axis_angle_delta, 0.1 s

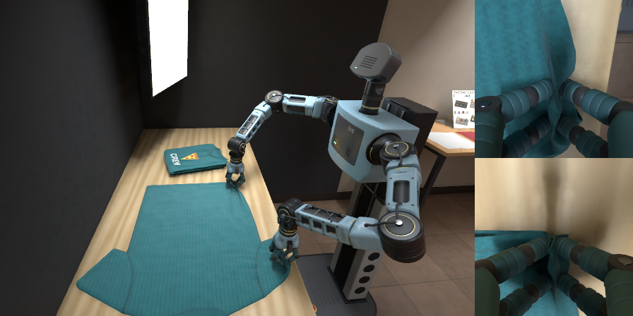R 508 -235 14, 0 0 -100, -100 -1 0, 0, tips 18 -9 128, 19 8 128, -19 9 129, -19 -8 128. L 395 245 14, 1 0 -100, -100 1 -1, 0, tips 19 10 129, 19 -7 128, -19 -8 129, -19 8 129. Base. Camera 665 865 778, -13 -87 -48, -99 13 4

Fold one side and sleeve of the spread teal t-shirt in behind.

right position: 0.0 0.0 -0.3; rotation: 0.16 0.95 -0.27 0.2; gripper: 0.0; thumb: 0.0 1.8 -1.0; index: 0.0 -2.7 -1.7; middle: 0.0 -2.8 -1.8; ring: 0.0 2.8 -1.8
left position: 0.0 0.1 -0.4; rotation: -0.67 0.74 -0.09 0.2; thumb: 0.0 -1.8 -1.0; index: 0.0 2.8 -1.8; middle: 0.0 2.8 -1.8; ring: 0.0 -2.9 -1.8
